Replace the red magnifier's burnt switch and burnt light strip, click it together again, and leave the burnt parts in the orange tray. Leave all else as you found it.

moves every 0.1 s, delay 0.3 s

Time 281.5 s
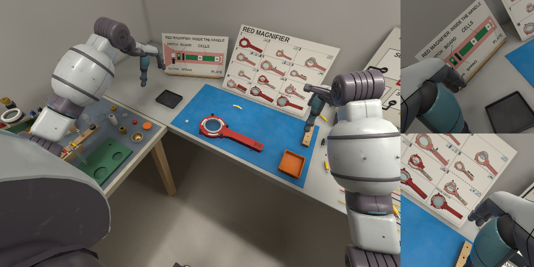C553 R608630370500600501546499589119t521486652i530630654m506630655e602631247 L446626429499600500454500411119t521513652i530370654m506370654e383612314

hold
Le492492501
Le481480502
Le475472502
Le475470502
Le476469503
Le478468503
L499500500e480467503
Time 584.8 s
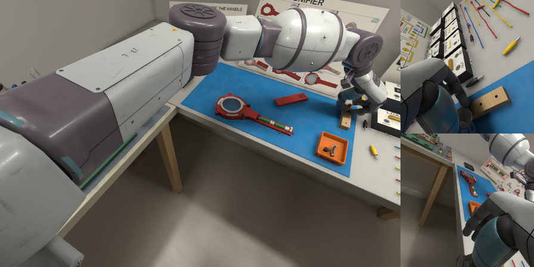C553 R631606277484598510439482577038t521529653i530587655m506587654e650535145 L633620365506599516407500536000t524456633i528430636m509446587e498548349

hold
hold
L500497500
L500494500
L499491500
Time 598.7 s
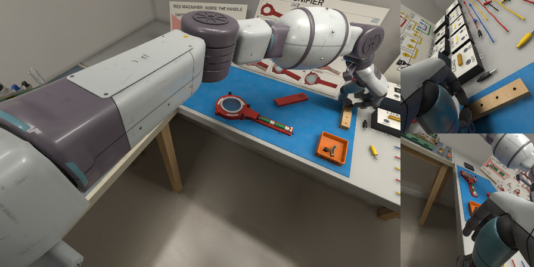C553 R631606277484598510439482577038t521529653i530587655m506587654e650535145 L637618372506599516407500536000t524454633i527427634m509445583e504548346

L493485501500501500500
L481487500500503500500
L467491499499505500500e464494517
L454496500499507500500e453497520
L446499500499508501500e449501520
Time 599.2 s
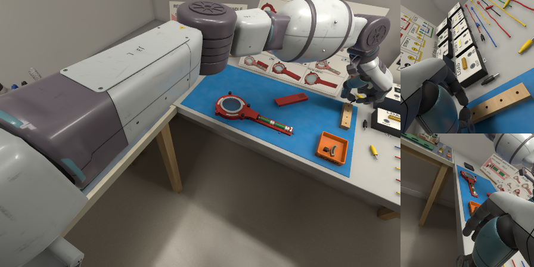C553 R631606277483598510439482577038t521529653i530587655m506587654e650535145 L636612372506598516407500537000t524454633i527427634m509445583e502545347

L441501499499509501500e444503518
L440501498498509501500e442504514
L439500499498510501500e444503511
L438502499498510501500t501498499e445505508
L438502499498510501500e445505505
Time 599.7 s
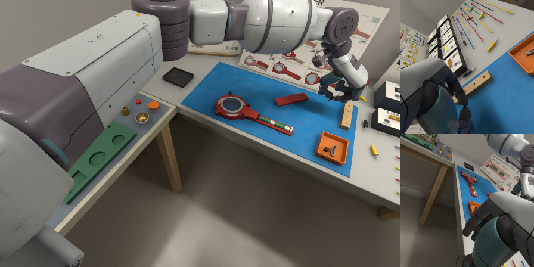C553 R631606277483598510439482577038t521529653i530587655m506587654e650535145 L608610371509598516413500550000t524454633i527427634m509445583e471544358

L438501499499510501500e446504502
L438501498499509501500e446505499
L438501498499509501500e448503497
L438501499499510501500e451501495
L439501499499510501500e451503492
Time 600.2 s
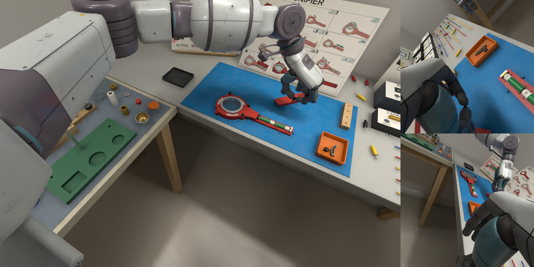C553 R631606277483598510439482577038t521529653i530587655m506587654e650535145 L575610371512598514423500564000t525454633i527427634m509445583e440546361

L441500499498509501500e455501491
L444501499498509501500e456500489
L449501499499508501500e462500489
L456501499499507501500e469499490
L464502499499506501500
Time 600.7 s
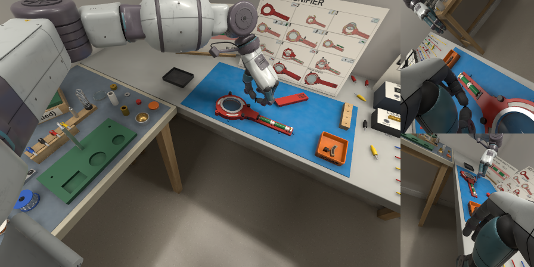C553 R631606277483598510439482577038t521529653i530587655m506587654e650535145 L543609370514598511435501576000t525454633i527427634m509445583e413547356

L472502500500504501500
L482505500500503501500
L490508500t499499499i500501500
L497507500t499499500m500500501
Lm500500502
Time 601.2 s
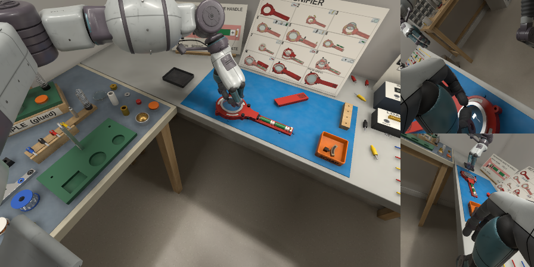C553 R631606277483598510439482577038t521529653i530587655m506587654e650535145 L524610369515598510443500582000t525454633i527427634m509445583e401547352

Lt500499500
hold
hold
L498500499
L496501498
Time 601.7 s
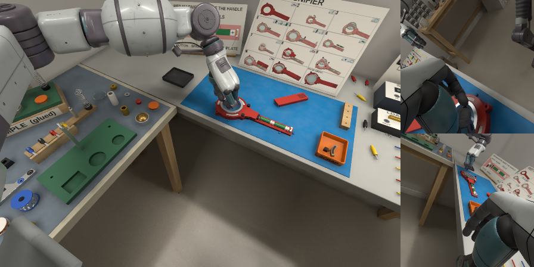C553 R631606277484598510439482577038t521529653i530587655m506587654e650535145 L522612369515598510445500583000t524454633i527427635m509445584e399548351

L495501497
L495501496
L495501497
L495502497
L495502497
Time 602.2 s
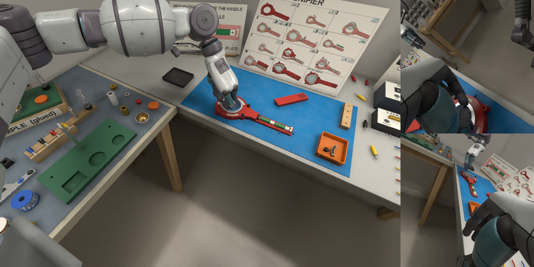C553 R631606277484598510439482577038t521529653i530587655m506587654e650535145 L520612368515598510445500583000t524454633i527427635m509445585e398548351

L495501497
L496501497
L496502497
L495503497
L495503498
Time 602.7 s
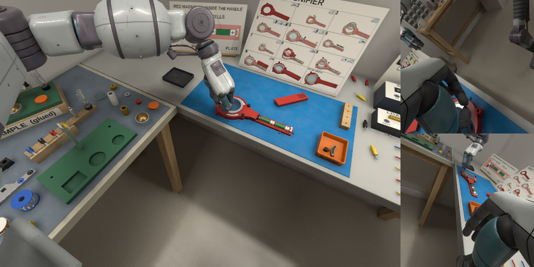C553 R631606277484598510439482577038t521529653i530587655m506587654e650535145 L517613367515598510444500583000t524454633i527427635m509445585e395548349

L496503498
L498504498
L500504499
L501504500e502498501
L501504500
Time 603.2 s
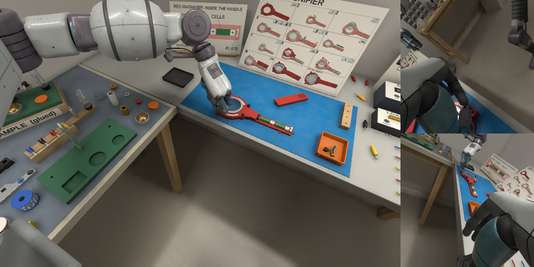C553 R631606277484598510439482577038t521529653i530587655m506587654e650535145 L515615365515598510444500583000t524454633i527427635m509445585e393549348

L501503500
L500503500
L500502501
hold
L500501500
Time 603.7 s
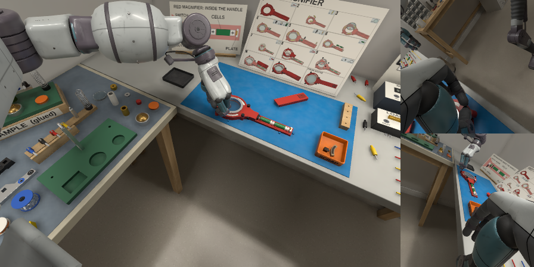C553 R631606277484598510439482577038t521529653i530587655m506587654e650535145 L515617365515598510445500583000t524454633i527427635m509445585e393549348

hold
hold
L500502500t501497499i501503499
L500503500t501495498i501505498m500500498
L501505501t501494497i501506497m500500496
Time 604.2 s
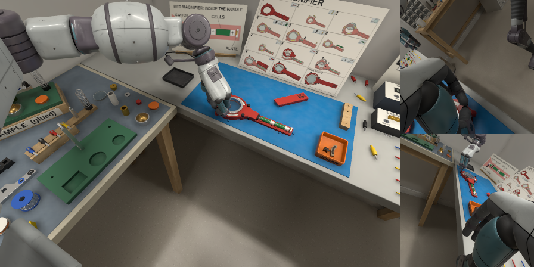C553 R631606277484598510439482577038t521529653i530587655m506587654e650535145 L515617365515598510445500583000t524454633i527427635m509445585e393549348

L501507502t501493497i501507497
L500509502m500500497
L500510502m500499498
L500512502m500499498
L500513502
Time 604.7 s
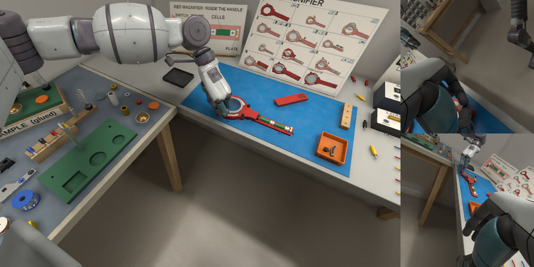C553 R631606277484598510439482577038t521529653i530587655m506587654e650535146 L516618366515598510445500583000t524454632i527427634m509445581e394549349

L500508501
L499500500
L499498499
hold
hold
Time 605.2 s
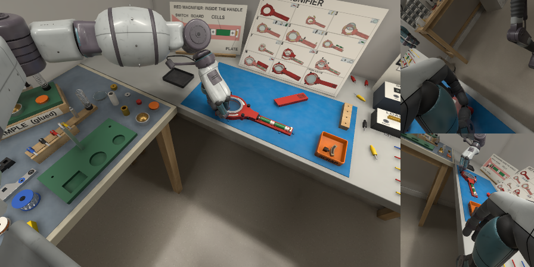C553 R631606277484598510439482577038t521529653i530587655m506587654e650535146 L516620366515598510444500583000t524453632i527427635m509444579e394551349

R499500501
R497500506500501500500t500496500i500504500m500504500 Lt501497499i501504498
R495500513499502499500 L500499500t500500499i500500499
R492500522499502499500 L500493500t500501500i500499500
R489500530499503499500 L500487501e499492501
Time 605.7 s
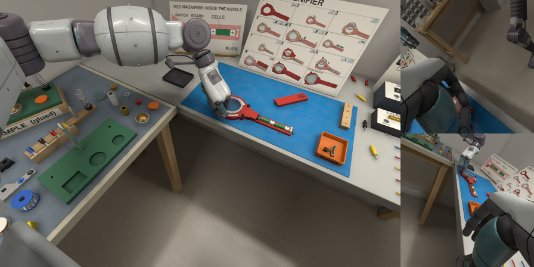C553 R631606277484598510439482577038t521529653i530587655m506587654e650535145 L515620366515598510444500583000t523453632i527427635m509444579e394550348

R485499538498505498500 L500480505499495500500t500502500i500498500
R483500543498505498500 L500476510497490499500t500507501i499495500m500501506
R481499547499505498500 L499476516496483499500i499496500m500500507
R481500548498506497500 L498480522495477499500m500500507
R481499547498506497500 L498483526495472498500t501503500m499500507e484491492
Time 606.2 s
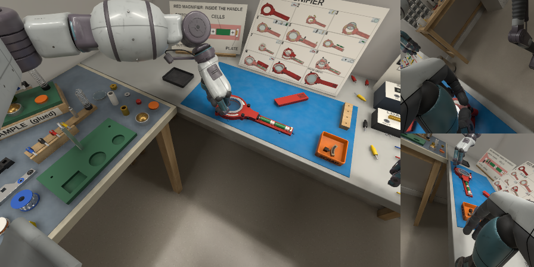C553 R626606290485599508443485581046t521525653i530591655m506591655e653549156 L515614366514599510442500582000t523454632i527426635m509444579e393547348

R481499547499506498500 L498485528494470498500m499501506e484490492
R481499547499506498500 L498485527495470498500m500501505e485491492
R481500547499505497500 L499487525495472498500e487493493
R481500547499505497500 L499488523496475498500m500500502e491493495
R481500547499506497500 L499491520497478499500e491493495
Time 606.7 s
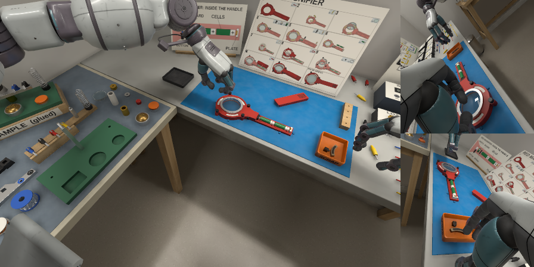C553 R615606318489599505452490587046t521525653i530591655m506591655e654571187 L514603380512599505410509544007t524461633i526422635m508445590e385542344

R481499547499506497500 L499492516498482499500
R481500547499506497500e489506551 L499494513498485499500
R481500547500505497500 L499496509499489499500
R481500547500505497500 L500497506499493500500
R481501546499506497500 L500498503500496500500
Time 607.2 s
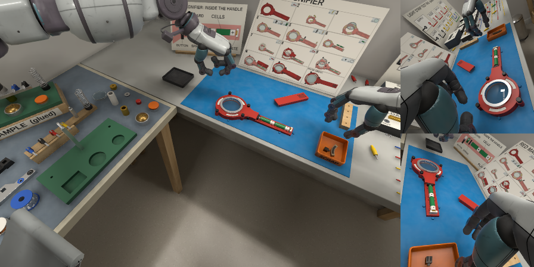C553 R606606341493600503460495592046t521525653i530591655m506591655e651577210 L514597390512599503401512506008t524462633i526422635m508446593e382539343

R482500546499506497500
R483502543500505497500
R484504540500505498500
R487507532500504498500
R491510525500503498500
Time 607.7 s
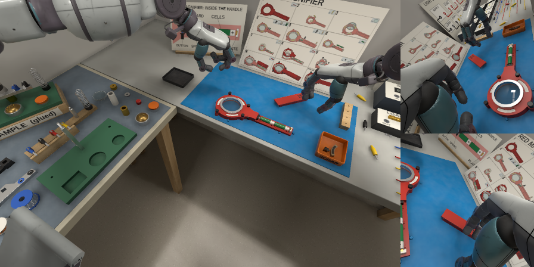C553 R595606369498600500471499596046t521525653i530591655m506591655e640579243 L514596393512599503401512493008t524462633i526422635m508446593e381538342

R495512514e493501511
R498512505
R500508500
R501503500
hold
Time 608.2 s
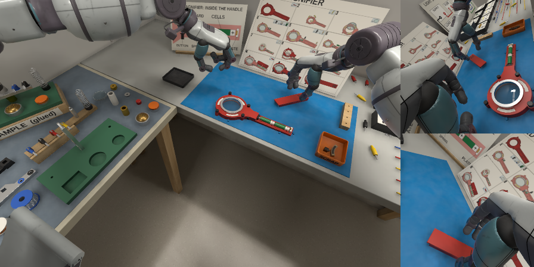C553 R590610382500600499476501597046t521525653i530591655m506591655e633580253 L514596393512599503401512493008t524462633i526422635m508446593e381538342

R500500500
R500501500
R500505502500497500500
R499509503501495500500
R499512502
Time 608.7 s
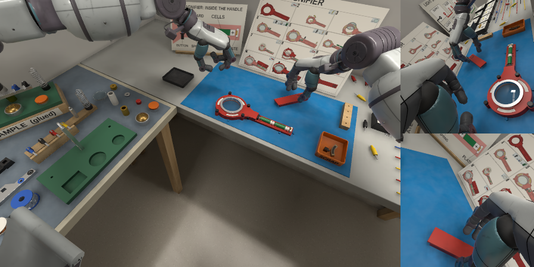C553 R590612382500600500476500597046t521525653i530591655m506591655e633580253 L514596393512599503401512493008t524462633i526422635m508446593e381538342

R499512501500499500500
R500510500
R500507500
R500505500
R500504500
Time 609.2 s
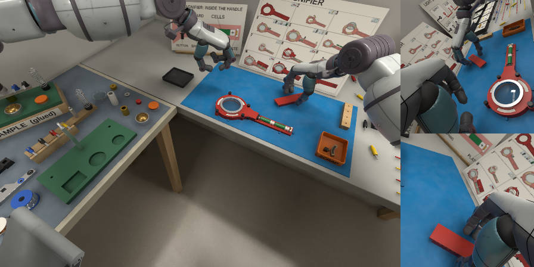C553 R590617383500600500471500596046t521525653i530591655m506591655e632582253 L514596393512599503401512493008t524462633i526422635m508446593e381538342

R500503500
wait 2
Rt500505500i500496500m500496500
Rt500506500i500495500m500495500
Rt500506500m500495500
Rt500505500i500494500m500495500
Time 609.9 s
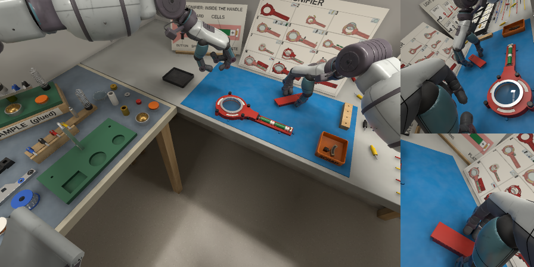C553 R590619383500600501471499596045t521525653i530591655m506590655e632583253 L514596393512599503401512493008t524462633i526422635m508446593e381538343

Rt500505500i500493500m500495500
Rt500505500i500493500m500495500
Rt500500499i500491499m500499500
Rt500499500i500490499
Ri500491499
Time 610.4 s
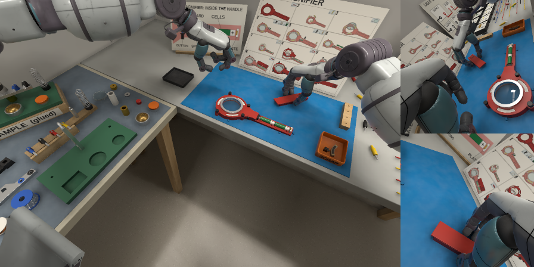C553 R590618384500600501471499596034t521532654i529588656m506584655e632583253 L514596393512599503401512493008t524462633i526422635m508446593e381538342

Rt500502500i500496499m500498500
Rt501508498i500495498m500497499
Rt501513497i500492497m500496498
Rt501513497i500491498
Rm500496499
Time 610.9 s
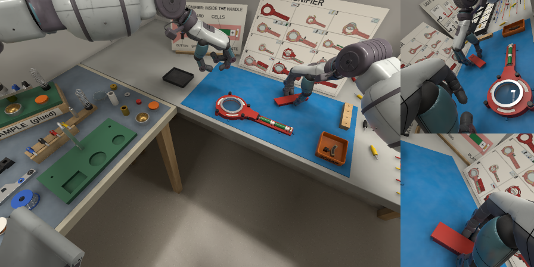C553 R590618384500600501471499596032t521530654i529583655m506583655e632583253 L514596393512599503401512493008t524462633i526422635m508446593e381538342

R500501499
R500499499
R500495499
R500491500
R499488499500501500500
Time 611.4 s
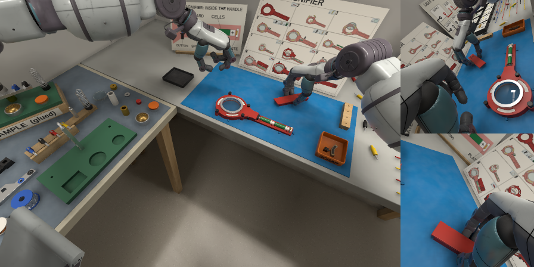C553 R590618383500600501471499596029t521532653i530582655m505582655e632583253 L514596393512599503401512493008t524462633i526422635m508446593e381538342

R497486497500503500500
R493486491500507500500
R487489482500514500500
R482494476500519499500e506503488
R481497474500522499500
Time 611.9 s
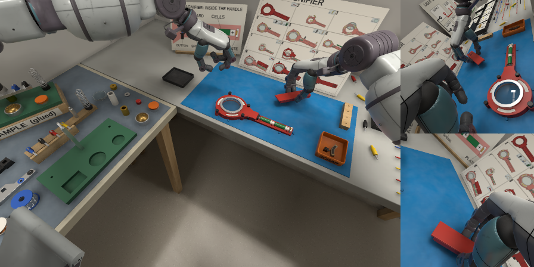C553 R589613382500600501475499597029t521532653i530582655m505582655e633582253 L514596393512599503401512493008t524462633i526422635m508446593e381538342

R480499473500522500500
R479501473500522500500
R480501474500522499500
R479501474500521499500
R480501475499520500500
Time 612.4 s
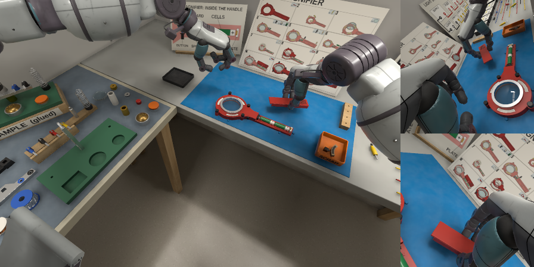C553 R579610369500600501511499599029t521532653i530582655m505582655e634584248 L514596393512599503401512493008t524462633i526422635m508446593e381538342

R481503477499519500500e489509509
R485506482499515499500
R491508488499510499500
R496507494499505499500
hold
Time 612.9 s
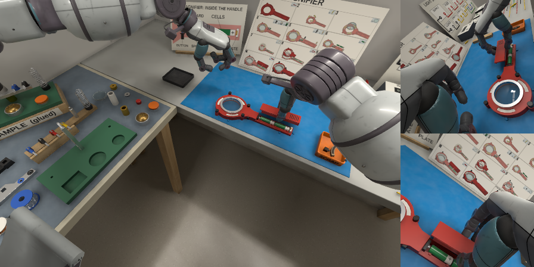C553 R568611355500600502549498587029t521532653i530582655m505582655e629592249 L514596393512599503401512493008t524462633i526422635m508446593e381538342

hold
hold
R497504497499497501500
R496507495498495501500
R498507496
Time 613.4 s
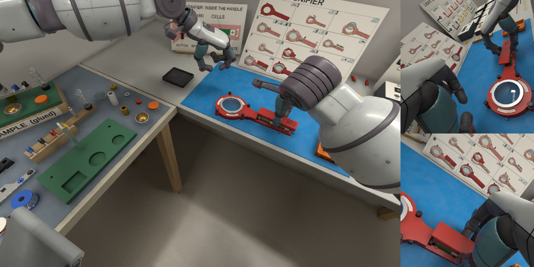C553 R567613353501600501553498585029t521532653i530582655m505582655e628593250 L514596393512599503401512493008t524462633i526422635m508446593e381538342

R499505499
R499504500
R498503501
R499502501
R500502501500499500500
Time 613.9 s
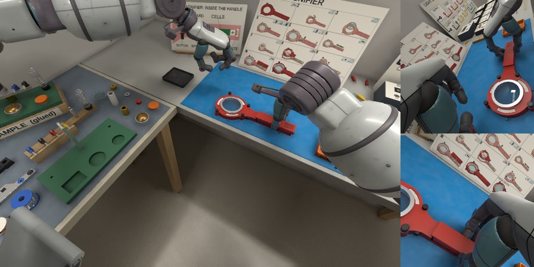C553 R566616352500600500549500587029t521532653i530582655m505582655e628594248 L514596393512599503401512493008t524462633i526422635m508446593e381538342

R500502500
R500502500
hold
hold
R500503500t501519495i500487496m501493498
Rt503529491i500480494m501490496
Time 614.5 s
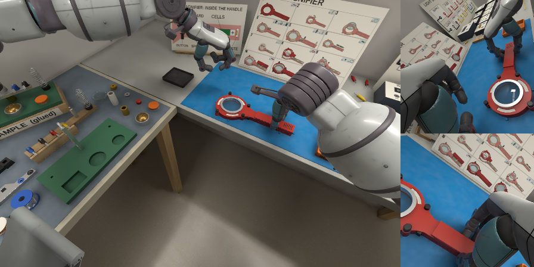C553 R565617352500600500548500588029t521532653i530582655m506582654e628595248 L514596393512599503401512493008t524462633i526422635m508446593e381538342

R500505500t503530490i500480493
R500506500t503531490m500490496
R500507500
R500509500i499480494
R500511500
R500512500
R500514500
hold
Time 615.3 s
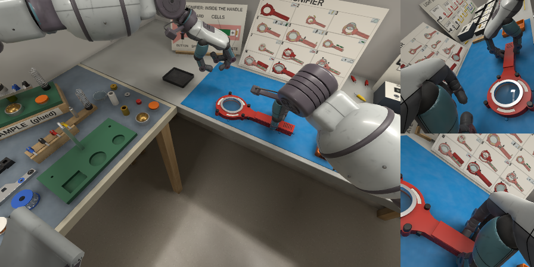C553 R566617353500600501548499587028t521533653i530581654m506581654e628595248 L514596393512599503401512493008t524462633i526422635m508446593e381538343

R500507500
R500501500
R500501500
R500501500
hold
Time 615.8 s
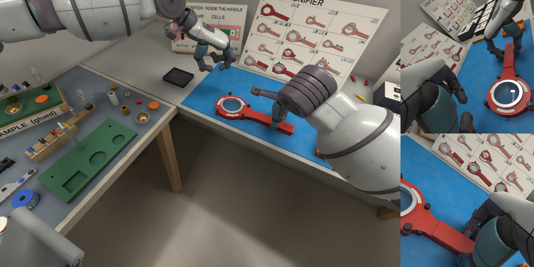C553 R565617353500600500548499587028t521533653i530581655m506581654e628595248 L514596393512599503401512493008t524462633i526422635m508446593e381538343

hold
Rt502523493i500484495m501492497 Lt500502501i500498500
Rt501508498i500495498m500497499 Lt500506501i500495500
Rt500499500i500501500m500501500 Lt500509501i499492500
Lt500511500i499490500
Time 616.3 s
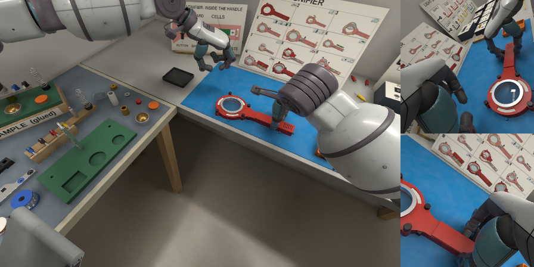C553 R565617352500600500548500588028t521533653i530581655m506581654e627595248 L514596393512599503401512493008t524462633i526421635m508446593e381538342

Ri500501500m500501500 Lt500511502i498489502
Rt500499500i500501500m500501500 Lt497510506i497490506
Rt500498500i500503500m500503500 Li498493506
Rt500494500i500508500m500507500
Rt500491500i500511500m500510500
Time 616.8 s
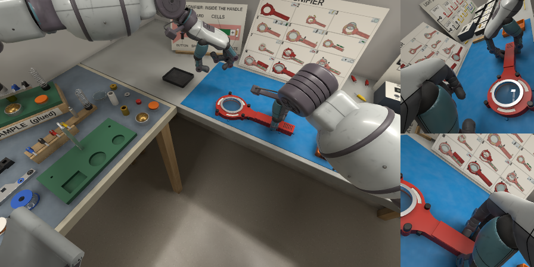C553 R565617352500600500548500588032t521530653i530583655m506583654e627595248 L514596393512599503401512493030t524477636i524407638m508446593e381538342

Rt500490500i500510500m500511500
Rt500494500m500507500
Lt502500500
hold
hold
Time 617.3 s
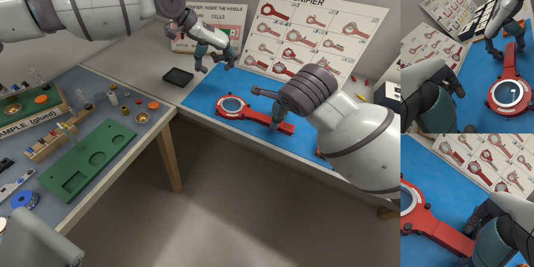C553 R565617352500600500548500588053t521521653i530595655m506594654e627595248 L514596393512599503401512493035t521480640i523403642m508446593e381538342

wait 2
R500499500
R500494500e502495502
R500488499e503492503
R504481496500499500500e506490501
R508475492500497500500e510488496
R516474484500495500500e517486486
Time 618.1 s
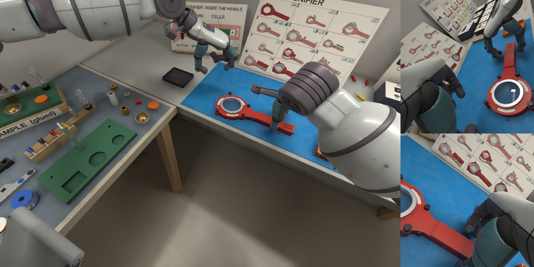C553 R565615352500600500548500588056t521519653i530596655m505596654e628594249 L514596393512599503401512493035t523480640i523403642m508446593e381538342

R522475477500492501500e524485474
R527479473499490501500e527485465
R529481471499490501500e526484460
R529484471500490500500e525484457
R527487472500491500500e522485457
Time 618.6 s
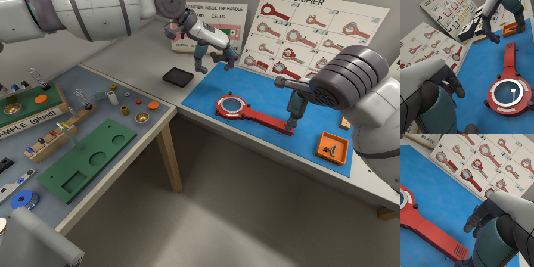C553 R575602343500600500538500593056t521519653i530596655m506596654e638586238 L514596393512599503401512493035t523480640i523403642m508446593e381538342

R523489476499492501500e518486462
R520491481499493501500
R515495486500495501500
R510496490500497500500
R505498495
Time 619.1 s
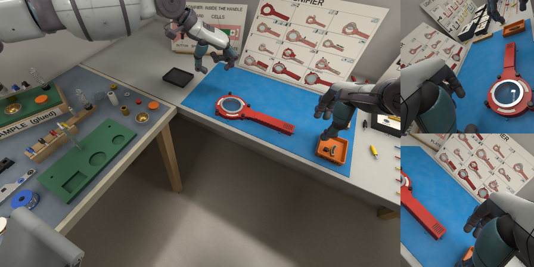C553 R587595330500600500523500597056t521519653i530596655m506596654e648580221 L514596393512599503401512493035t523480640i523403642m508446593e381538342

R502499499
hold
hold
hold
L500500500
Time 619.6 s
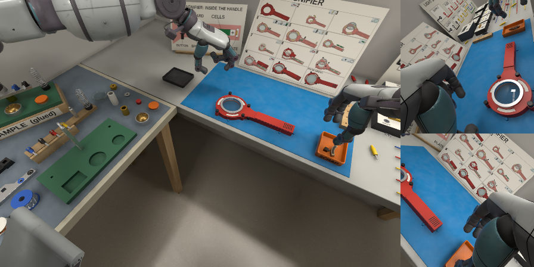C553 R591594326500600500519500598056t521519653i530596655m506596654e650577213 L514596393512599503401512493035t523480640i523403642m508446593e381538342

hold
hold
hold
hold
hold
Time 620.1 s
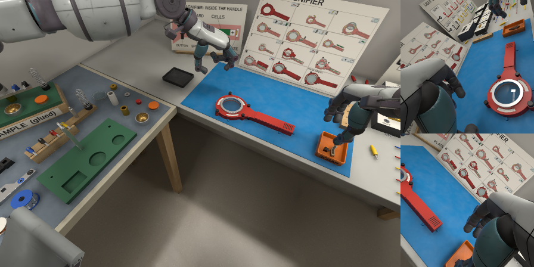C553 R591594326500600500520500598056t521519653i530596655m506596654e650577213 L514596393512599503401512493035t523480640i523403642m508446593e381538342

hold
hold
hold
hold
hold
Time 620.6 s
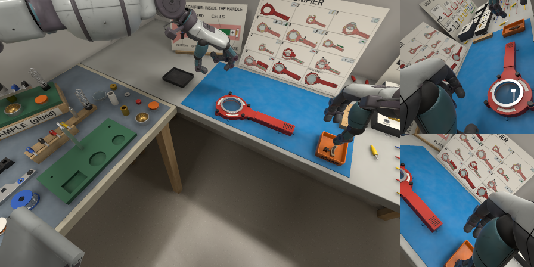C553 R591594326500600500520500598056t521519653i530596655m506596654e650577213 L514596393512599503401512493035t523480640i523403642m508446593e381538342

done
